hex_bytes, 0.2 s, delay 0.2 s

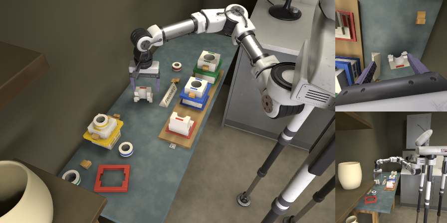R -93 719 784, 0 100 0, -100 0 5, 87. Base. Camera 830, 0 74 67, 100 0 0

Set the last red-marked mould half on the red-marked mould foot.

80080080080080080036A891786805
